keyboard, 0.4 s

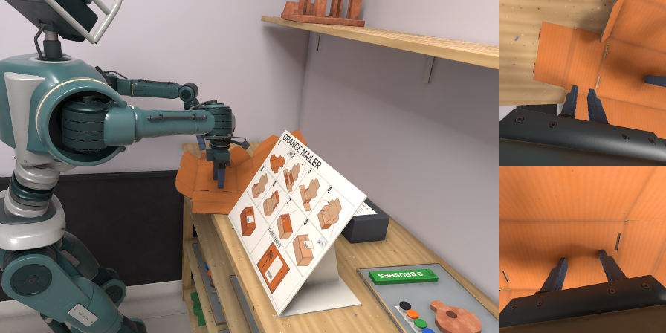R -63 573 1290, 1 100 0, 28 0 -96, 60. L -139 519 1479, 27 96 1, 6 0 -100, 19. Base. Camera 1408, 3 37 93, 100 -8 0

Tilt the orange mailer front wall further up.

R> r1 L> d30 f39 w17
